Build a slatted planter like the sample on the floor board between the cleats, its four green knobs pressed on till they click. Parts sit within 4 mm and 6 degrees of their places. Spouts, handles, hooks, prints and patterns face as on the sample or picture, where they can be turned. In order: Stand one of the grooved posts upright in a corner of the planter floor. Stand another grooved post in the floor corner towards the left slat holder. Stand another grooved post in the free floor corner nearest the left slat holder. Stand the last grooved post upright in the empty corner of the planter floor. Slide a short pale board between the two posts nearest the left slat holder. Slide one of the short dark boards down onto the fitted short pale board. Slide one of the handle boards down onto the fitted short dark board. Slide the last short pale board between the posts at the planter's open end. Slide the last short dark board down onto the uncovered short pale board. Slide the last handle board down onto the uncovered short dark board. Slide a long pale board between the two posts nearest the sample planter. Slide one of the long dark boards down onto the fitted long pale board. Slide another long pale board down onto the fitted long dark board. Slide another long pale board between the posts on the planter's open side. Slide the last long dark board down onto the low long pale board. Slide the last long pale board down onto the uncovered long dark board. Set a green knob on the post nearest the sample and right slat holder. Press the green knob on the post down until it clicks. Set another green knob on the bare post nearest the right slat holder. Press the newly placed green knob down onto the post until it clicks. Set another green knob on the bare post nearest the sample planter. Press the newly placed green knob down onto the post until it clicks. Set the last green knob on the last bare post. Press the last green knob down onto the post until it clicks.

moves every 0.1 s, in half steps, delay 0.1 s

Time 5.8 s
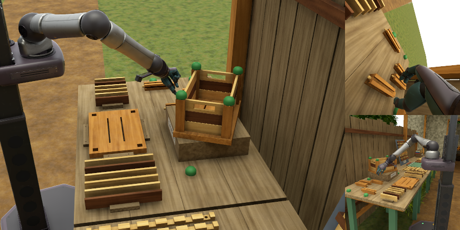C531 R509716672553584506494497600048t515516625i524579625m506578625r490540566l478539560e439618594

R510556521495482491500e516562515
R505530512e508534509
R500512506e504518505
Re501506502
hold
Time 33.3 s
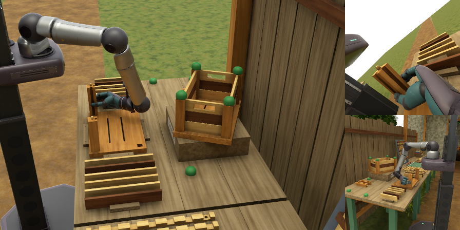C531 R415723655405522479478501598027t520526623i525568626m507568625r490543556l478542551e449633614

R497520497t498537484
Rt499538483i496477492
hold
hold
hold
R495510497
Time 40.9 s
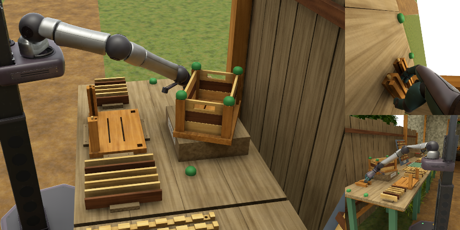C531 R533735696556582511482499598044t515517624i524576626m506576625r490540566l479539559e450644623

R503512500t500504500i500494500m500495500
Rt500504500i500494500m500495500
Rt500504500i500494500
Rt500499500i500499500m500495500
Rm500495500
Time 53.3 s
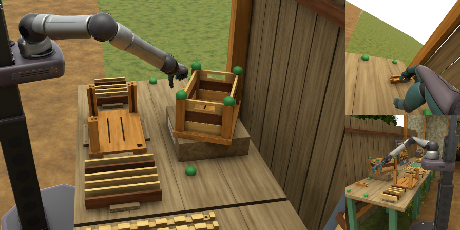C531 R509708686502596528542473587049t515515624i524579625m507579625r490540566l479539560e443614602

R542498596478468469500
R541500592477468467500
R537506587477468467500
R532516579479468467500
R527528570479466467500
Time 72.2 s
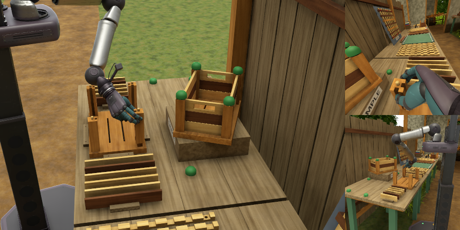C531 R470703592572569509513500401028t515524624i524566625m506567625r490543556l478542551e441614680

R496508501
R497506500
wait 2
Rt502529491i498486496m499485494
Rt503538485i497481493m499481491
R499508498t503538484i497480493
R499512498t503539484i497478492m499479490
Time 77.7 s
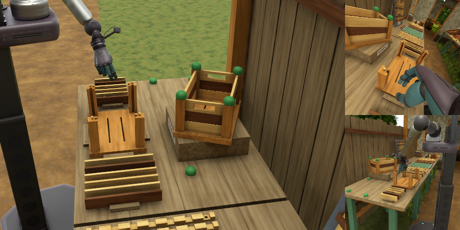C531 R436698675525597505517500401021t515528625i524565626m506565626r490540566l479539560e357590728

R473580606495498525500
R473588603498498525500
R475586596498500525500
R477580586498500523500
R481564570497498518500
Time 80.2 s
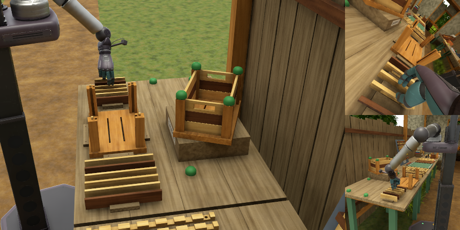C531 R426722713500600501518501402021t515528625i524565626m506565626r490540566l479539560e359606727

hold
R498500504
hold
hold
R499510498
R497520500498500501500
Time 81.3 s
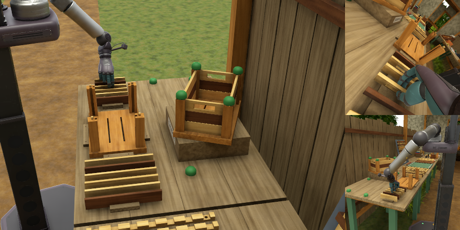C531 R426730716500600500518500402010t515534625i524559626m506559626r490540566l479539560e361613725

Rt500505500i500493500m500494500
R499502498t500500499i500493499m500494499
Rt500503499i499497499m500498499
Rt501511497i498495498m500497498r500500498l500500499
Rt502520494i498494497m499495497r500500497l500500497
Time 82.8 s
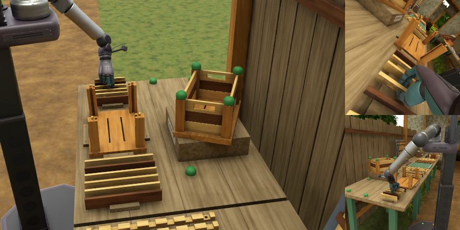C531 R426731716500600501518501402018t515531623i523564625m506564624r490540565l479539558e362614725

Rm500502501
hold
hold
hold
R500492497
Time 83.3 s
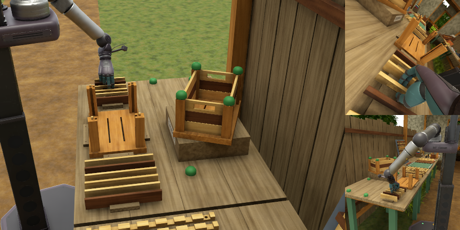C531 R426731716500600501518501402022t515529624i523565625m506566625r491540566l479539559e362614725

R500484497
R499470496
R499460490m500499500
R503460473
R508468458499500498500
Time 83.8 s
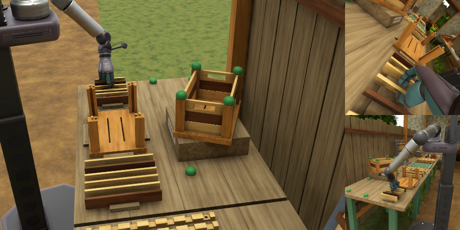C531 R426726715500600501518501402022t515528624i523565625m506565625r491540566l479539559e360609726

R511478448
R509484450
R505488461
R505492472
R501496483
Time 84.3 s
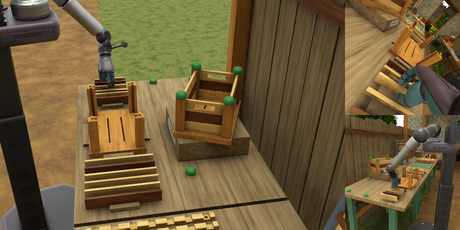C531 R428723706500600500518500402022t515529624i523565625m506565625r491540566l479539559e360606727

hold
hold
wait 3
R500500494503500500500
R501500492508500501500
R502500485518500503500
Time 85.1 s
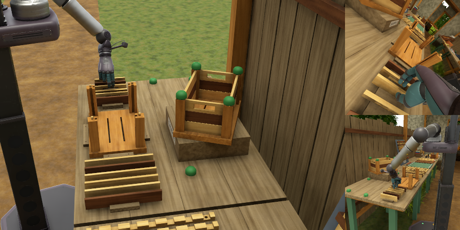C531 R428723705500600501518501402022t515529624i523565625m506565625r491540566l479539559e361605727

R503500479525500505500
R505500475528500505500
R503500476528500505500
R501498480521500503500
R501498486515500502500
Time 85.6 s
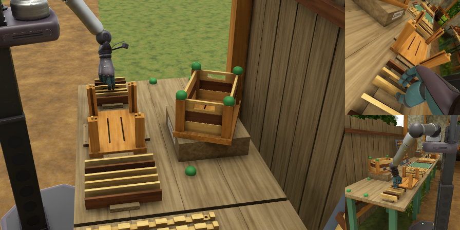C531 R428723702497598519518519404022t515529624i523565625m506565625r491540566l479539559e371596728

hold
hold
hold
hold
R497508500501500502500
R497520503
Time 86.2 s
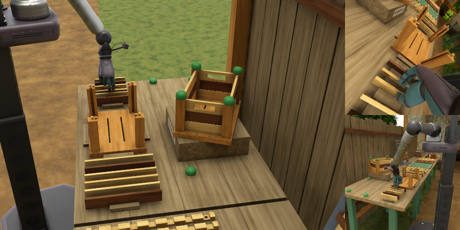C531 R428723701496597522518523404022t515529624i523565625m506565625r491540566l479539559e374594728

R497534505
R497542508t500505500i500496500m500495500
R497538508
R495534507503500500500t500505500i500496500m501499502
Rt500505500i501499501m501501503
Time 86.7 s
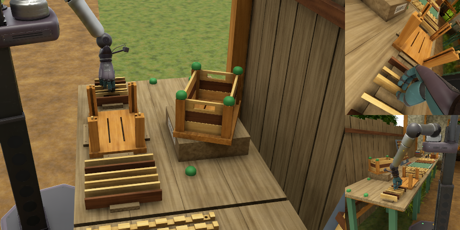C531 R428728702496598522518522404007t515533625i523556624m506552621r491540566l479539559e373599727

R495528504t499500500i501500502m501508504
R497526503t500501499i501500502
Rt500502499i501499501
Ri500497500
Rt500508499i500501500m501509506
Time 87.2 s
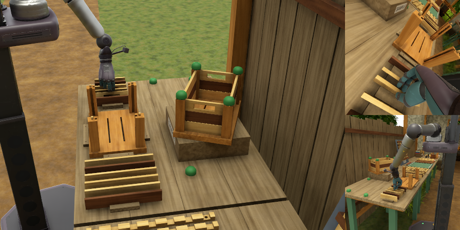C531 R428728702496598522518522404007t515529625i524553625m506548619r491540566l479539559e373600727

Rt501516496i499497498m500506504r500501498l500500499
Rt502523493i498494497m500503503r500500497l500500497
R497518503t502525491i498493497m500502502
R496508501r500500497
R496484495t502523492r500500497l501501498
R499452487502500499500t502515496i500499500m500503503l501501498
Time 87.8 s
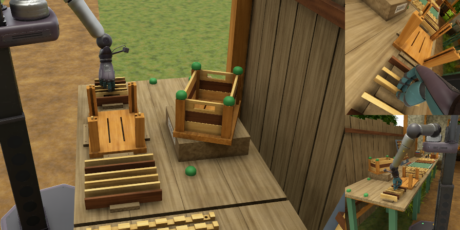C531 R428728703496597522518523404001t515534624i522549623m506550621r491540562l479539556e374598728

R503418476t501504499i501502501m500503502r499500497l500500498e501422502
R505388469t501500501i501500501r499501499l500500499
R504376459t501502500i500498500m500500501
R506376449499500498500t500499502i501498501m501499502r500500507l500499506
R510384438t500500502
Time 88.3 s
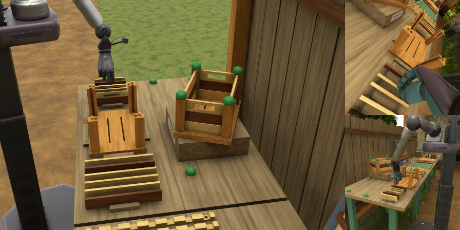C531 R429710698496597523518523404000t515541623i523551625m506554624r490541560l479540554e374579727

R511396427497500500500t500501501m500497501r500500505
R512416423m500499500l500500501
R508446442t501509497i498495498m499495498r500500499l500500499
Rt502516494i497492497m499492496r500500497l501500497
Rt502517493i497492496m499492496
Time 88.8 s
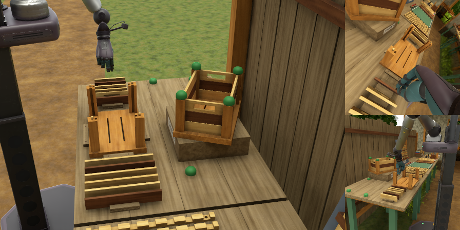C531 R431692685497598522518522404000t515542624i524550625m506551625r490540565l478539559e377565723

Rt501507497i499496498m500497498r500500497l501501497
Rt501502500i500498500m501500500r500500497l501501497
R498504501t501500500i501500500m500501500r500500498l500500498
R497516508497500500500t500496500i500505500m500505500r500500501l501500501
R494536524493500498500t500490500i501510500m500510500l500499502
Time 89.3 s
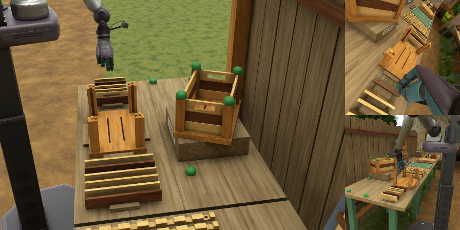C531 R431692685497598521518522404000t515542624i524551626m506551625r490540561l479540555e377566724

R490564543487500498500t500489501i500510500m501512501r500500502l500499503
R487588562483500496500t500491501i500509500r500500502l500500502
R485606571479500497500m500504500r500500502l500500502
R485608574479500497500t500498500r500500502
R486602568480500496500r500500502l500500501
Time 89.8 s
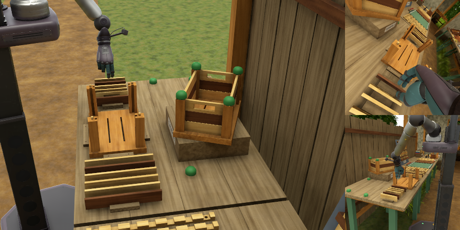C531 R429707695498599511518511402017t515531625i524563625m506563625r490540565l479539559e365589728

R488584556483500496500l500500501
R489562539
R493538525493500498500
hold
hold
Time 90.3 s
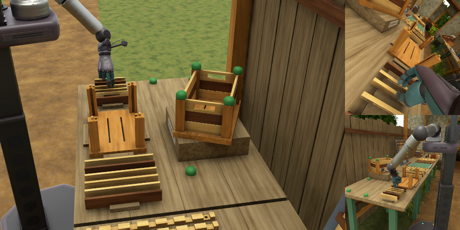C531 R427722705500600501518501402018t515530625i524563625m506563625r490540566l479539560e360605727

hold
hold
R499510498
R499522498498500501500
R500538500
R502544499t500506500i500495500m500496500
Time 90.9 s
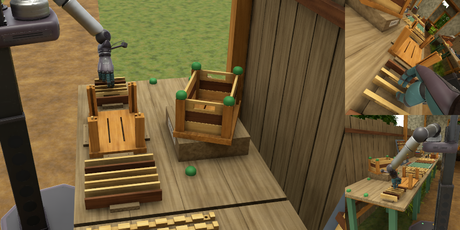C531 R427724705500600500518500402018t515530625i524563625m506563625r490540566l479539560e361608726

R500542497
R500532497i500495500m500496500
R499520498t500505500i500495500m500496501
Rt500500499i500495500m500497501
Rt500504499i499498500m500501501
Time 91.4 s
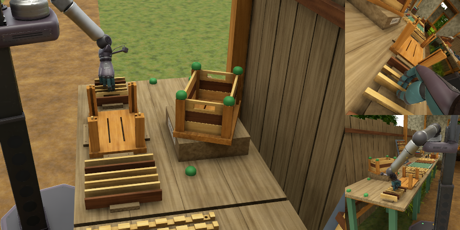C531 R428729705500600498518498402008t515535625i524558626m506558625r490540566l479539560e362612726

Rt501512496i498496498m500499499r500500498l500501498
Rt502520493i498493496m500496497r500500497l501500497
Rt502521492i498491496m500495498
Rm500493497r500500497l501501497
Rt502518493i498490496r500500497l501501497
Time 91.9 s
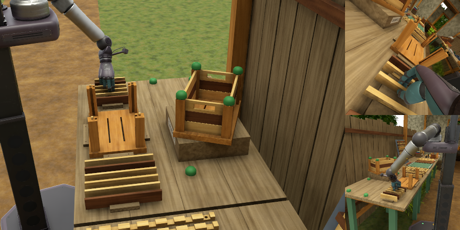C531 R428731705500600499518499402005t515538624i523557625m506558624r490540563l479539557e363613725

Rm499492496
Rr500500497l500500498
hold
Rr500501497l500500498
hold
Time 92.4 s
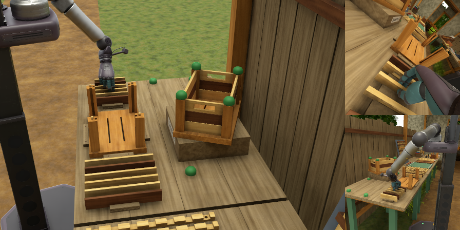C531 R428731705500600499518499402005t515538624i523557625m506558624r491540559l479540554e363613725

hold
R499490498r499501498l500501499
R497474497
R499442493
R501412486503500500500
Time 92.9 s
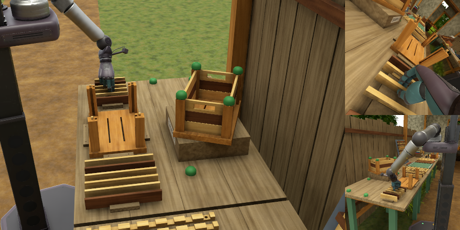C531 R427729705500600500518500402005t515538624i523557625m506558624r490541557l479541552e362610726

R503388476504500499500r500502499l500501499
R507376465506500500500
R508374451508500501500
R510378438510500502500
R511390424510500502500
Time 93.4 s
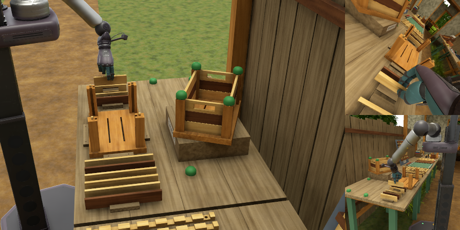C531 R429706700500600504518504402005t515538624i523557625m506558624r490543556l478542551e360588728

R514402413510500502500
R517420400510500502500
R519438391513500502500
R521458378513500502500
R520472371511500501500
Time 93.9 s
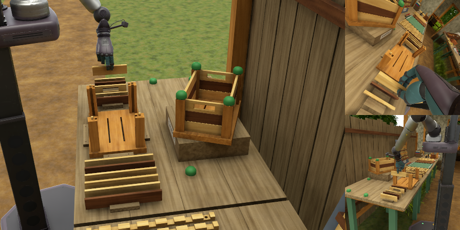C531 R432689682498599512518512402005t515538624i523557625m506558624r490543556l478542551e373568725

R521484372508500501500
R518492384507500502500
R514496410506500500500
R508498437
R504498465503500500500
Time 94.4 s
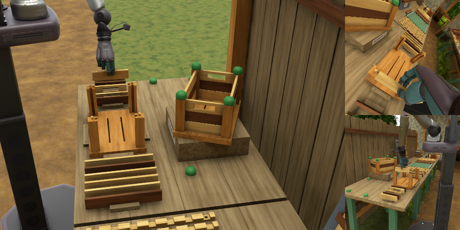C531 R436686659497598518518518403005t515538624i523557625m506558624r490543556l478542551e399557714

hold
hold
R500500497
hold
hold
hold
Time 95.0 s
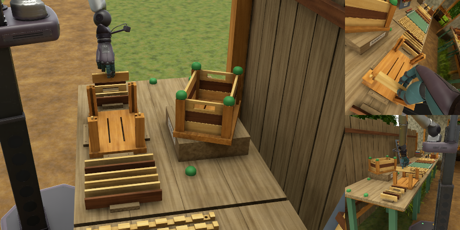C531 R436686657496598519518519404005t515538624i523557625m506558624r490543556l478542551e402557712

R499504498i499490497m500491496
R498508501
R500514503503500500500
R500518503
R499520498503502500500
R500520494
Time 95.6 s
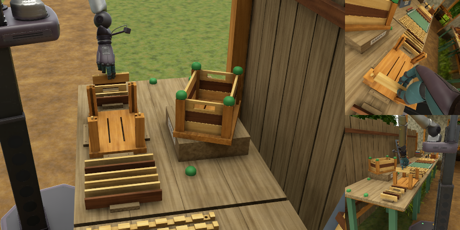C531 R436689657496598520518520404005t515538624i524557625m507558624r490543556l478542551e405558712

R501520492
R501520492499500498500
R499520498487500498500
R495518507475500495500
R495514512469498495500
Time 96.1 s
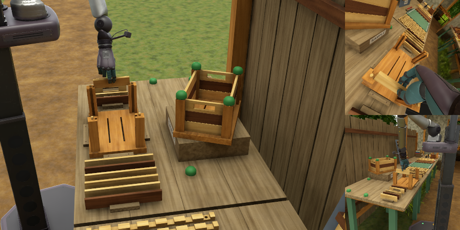C531 R437693657497599515517515403005t515538624i524557625m507557624r490543556l478542551e401566717

R496508514472498492500
R500504506482500495500
hold
R502500499497500500500
hold
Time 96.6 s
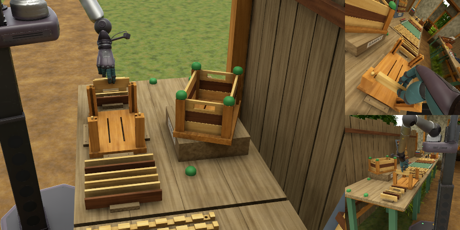C531 R436695658500600502518502402005t515537624i524557626m507557624r490543556l478542551e383580726

hold
hold
hold
R499506496
R499516496t502517494m499490495
R497536497
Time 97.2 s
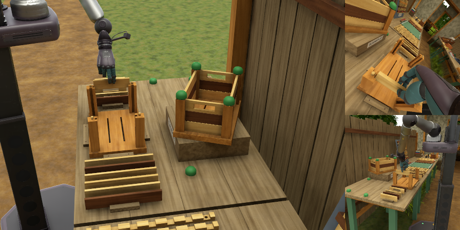C531 R436695658500600502518502402005t515537624i524557626m507557624r490543556l478542551e383581726

R497552497
R497566497
R499572496500500497500
R499576496
R498578494
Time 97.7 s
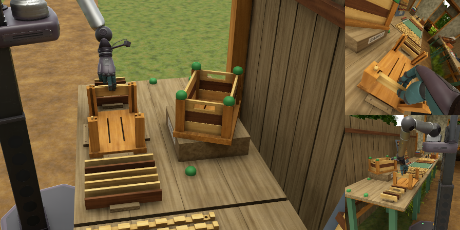C531 R436707658500600501518501402005t515537624i524557625m507557624r490543556l478542551e386592726

R496578495
R496578495
R497570497
R499560496
R499542496
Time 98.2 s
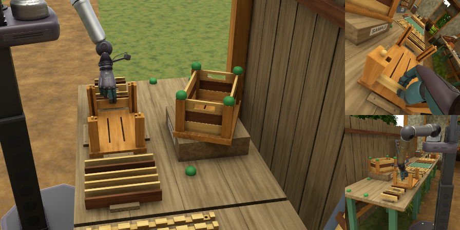C531 R436722658501600501518501402005t515537624i524556625m507557624r490543556l478542551e387606725

R499528496t502514495i498493497m499493496
R499514498t501505499i499498499m500498499
R499506498t500499500i500501500m500501500
Rt500497500i501504500m500504500
Rt500497499m500504500
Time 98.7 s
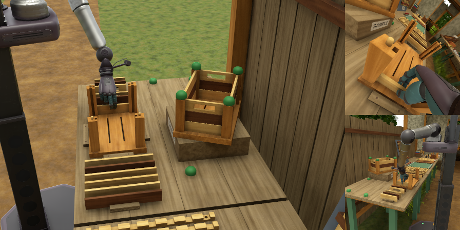C531 R436727657501600502518501402008t515535625i524558625m507558624r490543556l478542551e387609724

Rt500498500i500503500
Rt500498500i500502500m500500501r500499502l500499501
Rm500500501r500496503l501497503
Ri499501500m500500501r500499505l500499504
Rm500501501r500499504l500499503
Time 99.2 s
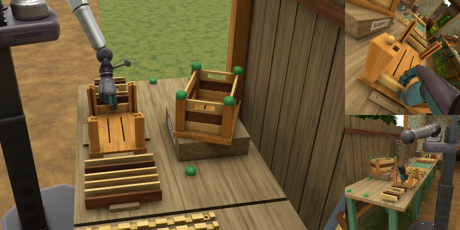C531 R436727658501600502518501402014t515532624i524561625m507561624r490541558l478540553e387609724

Rr500502505l501499506
Rr500499505
hold
R500494497t500497500i500503500m500503500r500499503
R500486497
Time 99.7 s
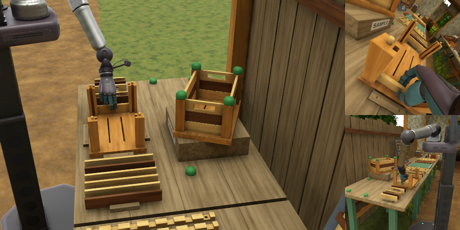C531 R436727658501600502518501402015t515532624i523562625m507562625r490540565l479539559e387609724

R498470501t500497500m500503500
R497452508
R494446527
R490450549
R485468571498500501500
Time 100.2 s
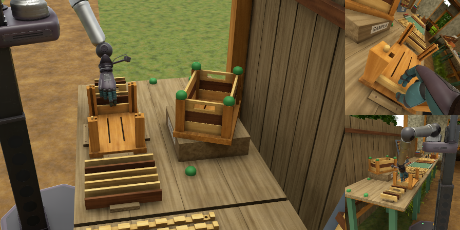C531 R436720660501600502518501402021t515529624i523565625m507565625r490540566l479539559e383602726

R483490590
R482510595
R484524594498500501500
R485526580
R488522559
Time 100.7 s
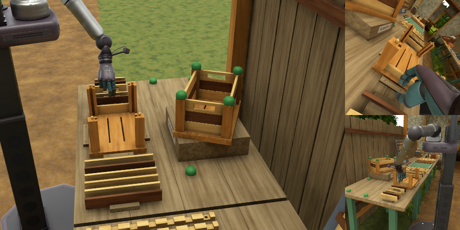C531 R432720678500600500518500402021t515529624i523565625m507565625r490540566l479539559e368604727

R493514535
R496508517
hold
hold
hold
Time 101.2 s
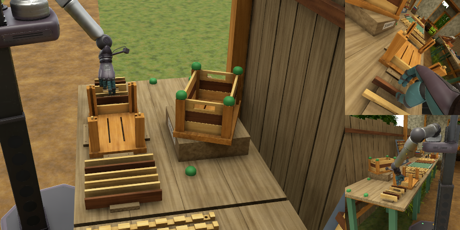C531 R431722685500600500518500402021t515529624i523565625m507565625r490540566l479539559e365606727

R499510496
R499520496
R499536496
R499542498t500506500i500496500m500495500
R499540498
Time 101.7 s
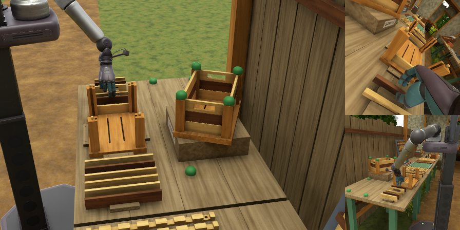C531 R431727684500600500518500402020t515530624i523564625m507564625r490540566l479539559e366610726

R499532498i500495500m500495500
Rt500504500i500495500m500495500
Rt500504500i500495500m500495500
Rt500504500i500495500m500495500
Rt500501500i500499500m500499500
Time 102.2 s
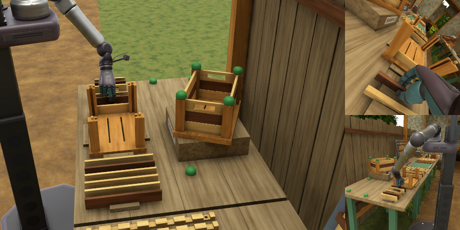C531 R431731685500600500518500402007t515535625i524557626m507557626r490540566l479539559e367613725

Rt501509497i499497499m499496498r500500499
Rt502516494i499494497m499493496r500500497l500500498
Rt502521492i498491496m499490495l501500497
Rt502519492r500500497
R500492497t502520492i498490496m499490495r500500497l501501497
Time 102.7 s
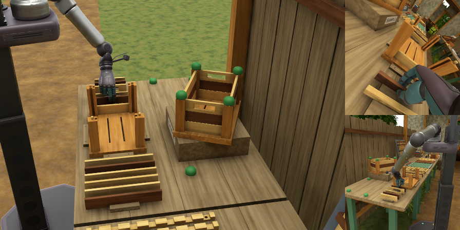C531 R431731685500600500518500402005t515537624i523557625m506557626r490540563l479539557e367613725

R500480497t502519493r500500497
R500454497r500500497l500500498
R499422498r500500497l500500498
R499394498503500500500
R499372496507500502500r500501497l500501498
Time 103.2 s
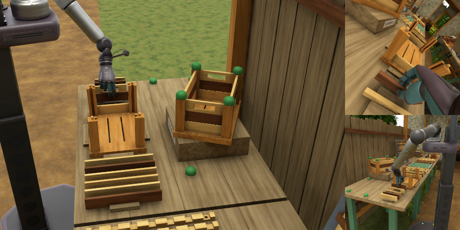C531 R431721685500600501518501402005t515537624i523557625m505557625r490540559l479539553e365605727

R499366490510500502500
R503368482511500504500
R505380466513500502500r499501499l500501499
R508396451513500502500
R510416430513500502500
